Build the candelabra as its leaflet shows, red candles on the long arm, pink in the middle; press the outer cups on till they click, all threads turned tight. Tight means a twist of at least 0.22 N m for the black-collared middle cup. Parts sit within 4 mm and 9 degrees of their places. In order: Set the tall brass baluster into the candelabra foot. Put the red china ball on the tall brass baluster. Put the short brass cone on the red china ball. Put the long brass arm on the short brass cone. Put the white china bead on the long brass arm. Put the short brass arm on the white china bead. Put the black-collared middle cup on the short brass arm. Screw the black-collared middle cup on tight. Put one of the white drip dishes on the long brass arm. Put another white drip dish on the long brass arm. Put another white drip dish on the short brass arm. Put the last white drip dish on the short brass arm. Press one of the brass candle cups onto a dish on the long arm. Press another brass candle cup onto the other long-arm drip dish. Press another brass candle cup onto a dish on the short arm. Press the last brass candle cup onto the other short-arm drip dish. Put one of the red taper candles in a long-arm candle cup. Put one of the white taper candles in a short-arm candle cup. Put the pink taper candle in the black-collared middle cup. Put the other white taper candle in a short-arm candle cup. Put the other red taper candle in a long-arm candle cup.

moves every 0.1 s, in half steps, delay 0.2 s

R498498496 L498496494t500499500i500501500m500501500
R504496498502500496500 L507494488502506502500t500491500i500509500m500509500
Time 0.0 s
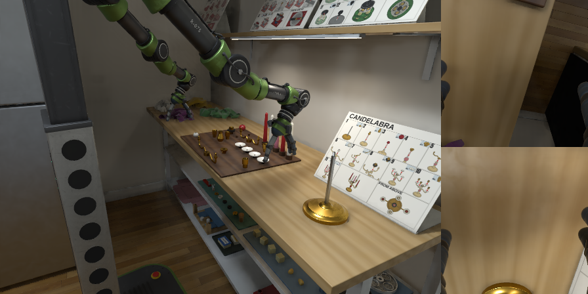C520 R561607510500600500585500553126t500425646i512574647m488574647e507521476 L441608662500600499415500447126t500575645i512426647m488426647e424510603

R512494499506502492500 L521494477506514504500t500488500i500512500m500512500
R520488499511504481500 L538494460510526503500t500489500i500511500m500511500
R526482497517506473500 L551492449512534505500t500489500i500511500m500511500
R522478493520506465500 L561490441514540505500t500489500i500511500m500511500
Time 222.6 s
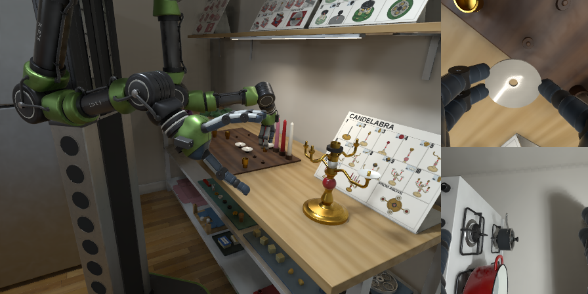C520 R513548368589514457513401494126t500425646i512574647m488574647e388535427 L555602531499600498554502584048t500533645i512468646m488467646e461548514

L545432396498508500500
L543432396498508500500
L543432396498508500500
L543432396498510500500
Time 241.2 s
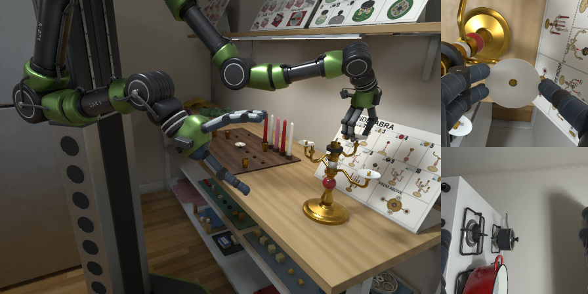C520 R513548368589514457513401494126t500425646i512574647m488574647e388535428 L608568455498600501591502542048t500533645i512468647m488467646e516524486

L498512502
L498510502
hold
L498502500
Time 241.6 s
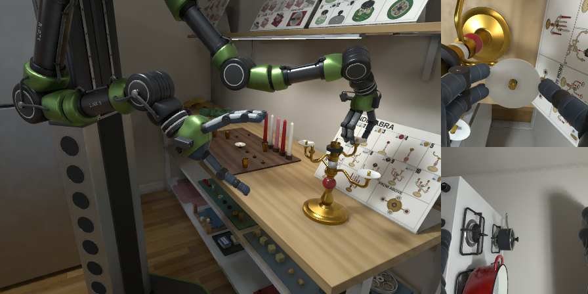C520 R513548368589514457513401494126t500425646i512574647m488574647e388535428 L608571455498600501591502542048t500533645i512468647m488467646e516524486

hold
Li500506499m500506500
L498498502
hold
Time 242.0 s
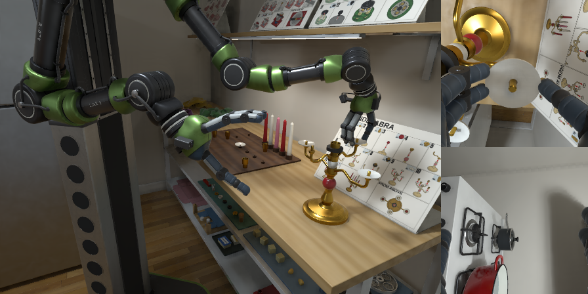C520 R513548368589514457513401494126t500425646i512574647m488574647e388535428 L608571455498600501591502542048t500533645i512468647m488467647e516524486

hold
Lt500494499i500504499m500505499
Lt500498500i500501500m500502500
Lt500501500i500499500m500499500
Lt500502500i500498500m500498500
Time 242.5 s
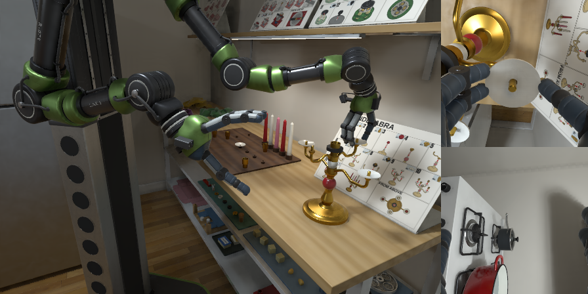C520 R513548368589514457513401494126t500425646i512574647m488574647e388535428 L608571455498600501591501542049t500533645i512467647m488467647e516525486

Lt500503500i500497500m500497500
Lt500504500i500496500m500496500
Lt500506500i500494500m500495500
hold
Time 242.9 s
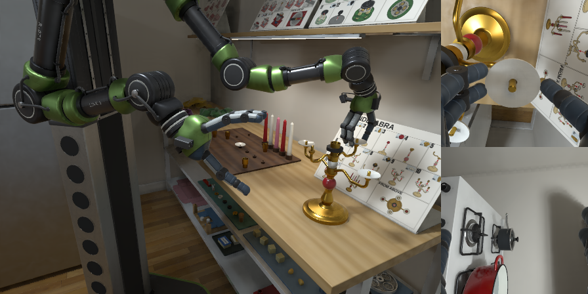C520 R513548368589514457513401494126t500425646i512574647m488574647e388535428 L608571455498600501591501542055t500536645i512465647m488464647e516525486

hold
Lm500499499
hold
hold
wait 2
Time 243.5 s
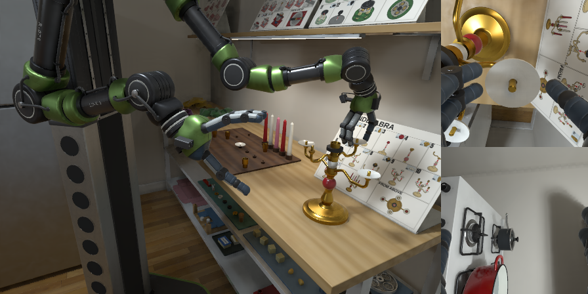C520 R513548368589514457513401494126t500425646i512574647m488574647e388535428 L608571455498600501591501542064t500541645i512460647m488460646e516525486

L498496500
L496478500
L496454504500498500500
L487432519500496500500
L476428537500494500500
L458460568500490500500
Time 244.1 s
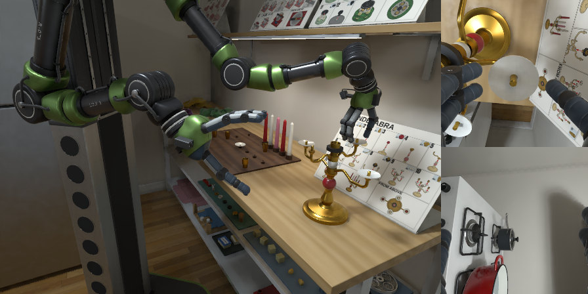C520 R513548368589514457513401494126t500425646i512574647m488574647e388535428 L608565456498600501590501543064t500541645i512460647m488460646e516524486

L443502593500484500500
L434536612500482502500
L430548616500480500500
L430550616500482500500
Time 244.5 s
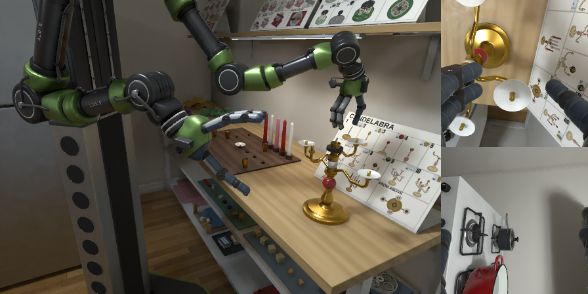C520 R513548368589514457513401494126t500425646i512574647m488574647e388535428 L600562470498600501587501550064t500541645i512460647m488460646e509532493

L430550616500482500500
L430550616500482500500
L430550616500480500500
L430550616500480500500
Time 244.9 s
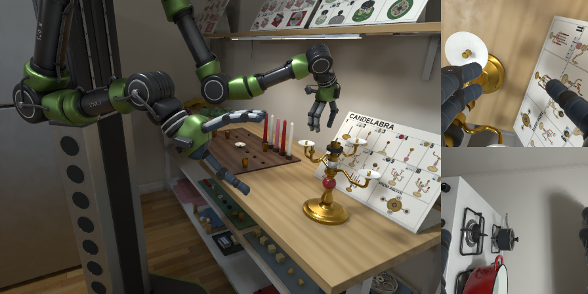C520 R513548368589514457513401494126t500425646i512574647m488574647e388535428 L588571489499600500581501559064t500541645i512460647m488460646e495541503

L430548616502480502500
L430550614502482502500
L430550614502482500500
L430550614500482500500
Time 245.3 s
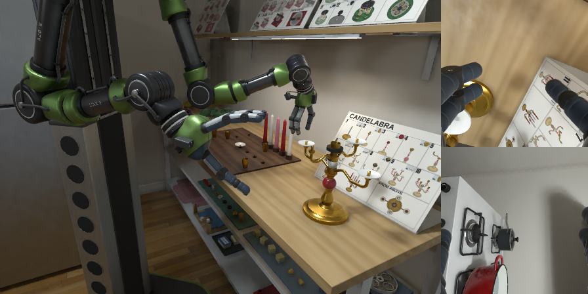C520 R513548368589514457513401494126t500425646i512574647m488574647e388535428 L577580509498600500573502568064t500541645i512460647m488460646e482546510

L430548616500480500500
L430548616500480500500
L430550614502480500500
L430550614502482500500
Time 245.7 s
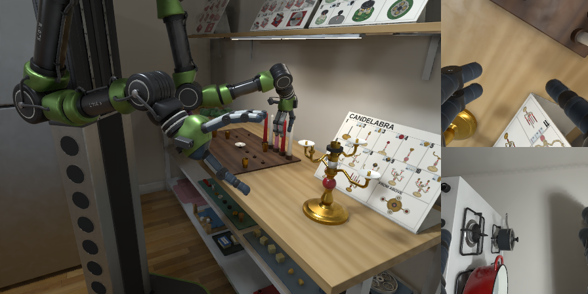C520 R513548368589514457513401494126t500425646i512574647m488574647e388535427 L565589529498600499565502576064t500541645i512460647m488460646e469548514

L430550614502482500500
L430550614502480498500
L430550614502480498500
L430550614502480500500
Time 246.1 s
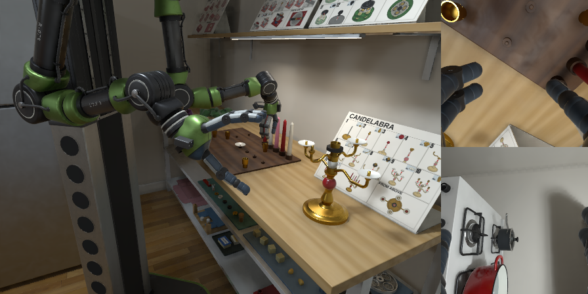C520 R513548368589514457513401494126t500425646i512574647m488574647e388535427 L553597549499600498556502583064t500541645i512460647m488460646e461548514

L430550614500482500500
L430550614500482500500
L430550614502482500500
L432548614502480500500
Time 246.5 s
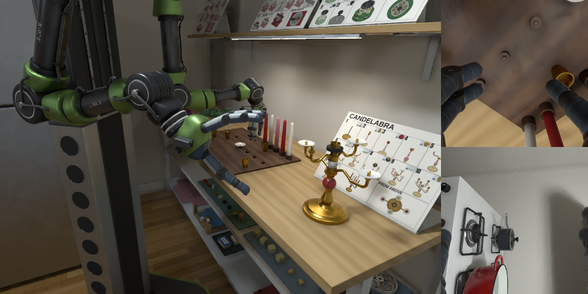C520 R513548368589514457513401494126t500425646i512574647m488574647e388535427 L542606568499600498547502588064t500541645i512460647m488460646e458548513

L436546610502482500500
L445540593502484500500
L458530572502488500500
L474518543
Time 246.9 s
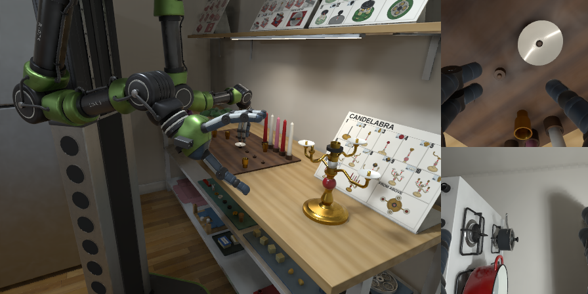C520 R513548368589514457513401494126t500425646i512574647m488574647e388535427 L531614587500600497537502593064t500541645i512460647m488460646e461548514

hold
hold
L498498500
hold
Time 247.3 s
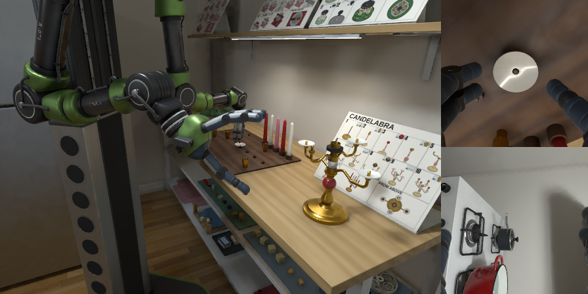C520 R513548368589514457513401494126t500425646i512574647m488574647e388535427 L528617592500600498534502594064t500541645i512460647m488460646e462548516

hold
hold
hold
L500498498
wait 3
L500516500
L502532500t500496500i500504500m500504500
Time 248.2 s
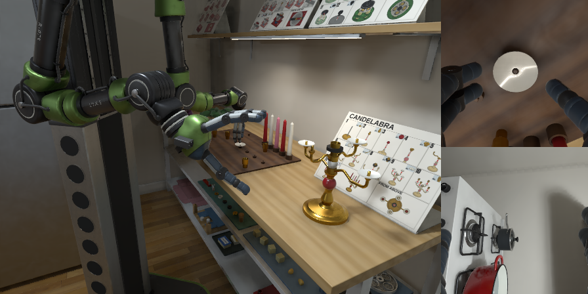C520 R513548368589514457513401494126t500425646i512574647m488574647e388535427 L528617592500600498534502594064t500541645i512460647m488460646e462548516

L502546500t500495500i500505500m500505500
L502546500t500495500i500505500
L500532500t500495500i500505500m500505500
Lt500495500i500505500m500505500
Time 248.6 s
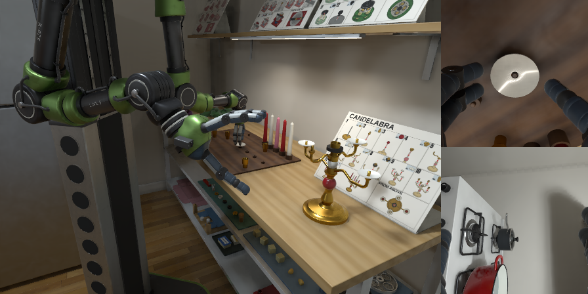C520 R513548368589514457513401494126t500425646i512574647m488574647e388535427 L528622592499600498534502594057t500537645i512463647m488463646e463548517

Lt500498500i500502500m500502500
Lt500495499i500504499m500504500
Lt500492498i500506499m500506499
Lt500491498m500507499
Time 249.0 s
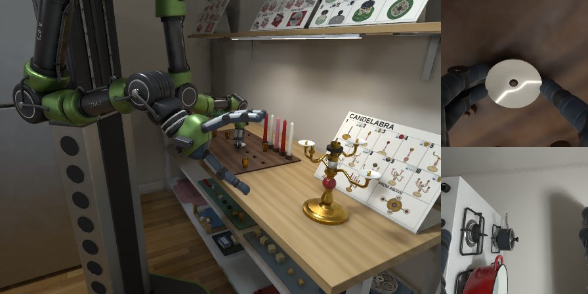C520 R513548368589514457513401494126t500425646i512574647m488574647e388535427 L528625593500600498534502594051t500534646i512467647m488466646e464548517

Lt500491499i500507499m500508499
hold
Lt500492499
hold
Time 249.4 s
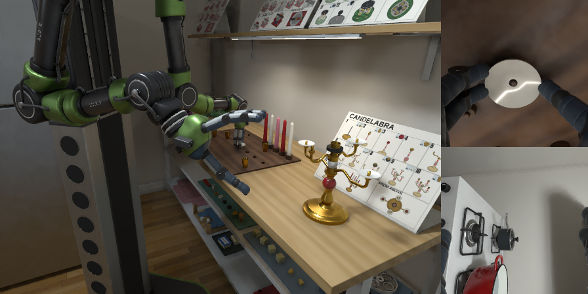C520 R513548368589514457513401494126t500425646i512574647m488574647e388535427 L528625593500600498534502594048t500532645i512467647m488467646e464548517

hold
L500498498
L500488498t500493499i500506499m500507499
L500478498
L498470500
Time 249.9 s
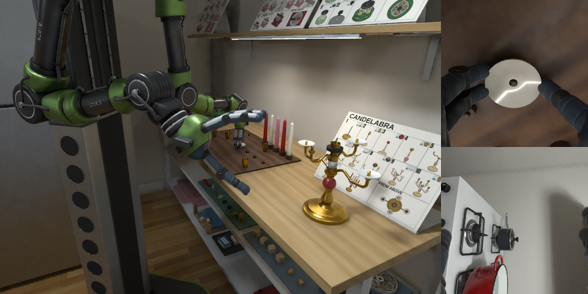C520 R513548368589514457513401494126t500425646i512574647m488574647e388535427 L528625592500600498534502594048t500532645i512467647m488467646e464548517

L498470498
L498478498
hold
hold
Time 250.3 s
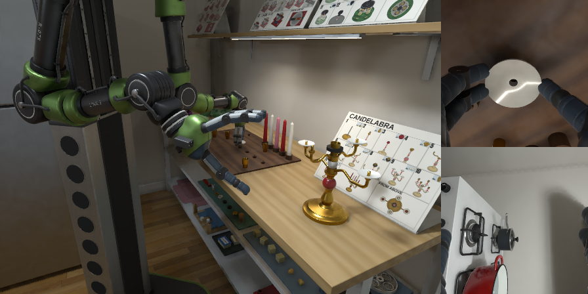C520 R513548368589514457513401494126t500425646i512574647m488574647e388535427 L528621592500600498534502594048t500533645i512468647m488467646e463548516

hold
L505490480500502500500
L512480457500506500500
L522468427500510500500
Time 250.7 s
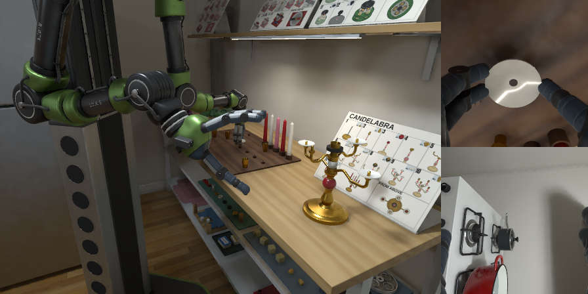C520 R513548368589514457513401494126t500425646i512574647m488574647e388535427 L528619592500600498534502594048t500533645i512468647m488467646e462548516

L529460404500512500500
L532454388500514500500
L534452380500514498500
L536450378498514498500
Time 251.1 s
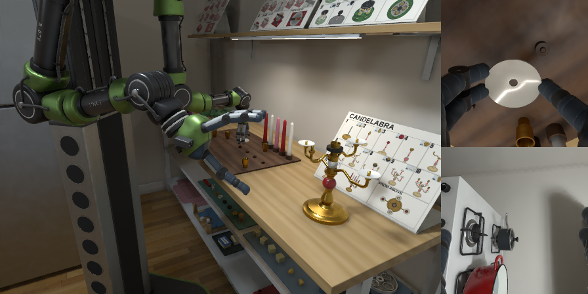C520 R513548368589514457513401494126t500425646i512574647m488574647e388535427 L533614577499600499540501591048t500533645i512468647m488467646e457548511

L536450376498516498500
L538450378498516500500
L538450378498516500500
L538450378498516500500
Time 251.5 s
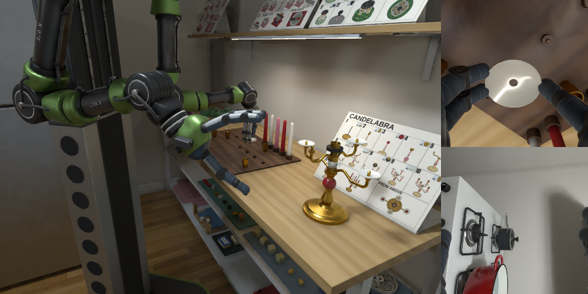C520 R513548368589514457512401494126t500425646i512574647m488574647e388535427 L539605556500600499548501587048t500533645i512468647m488467646e450548510

L536450376498516500500
L536450376498514500500
L538450378498514498500
L538450378496516498500
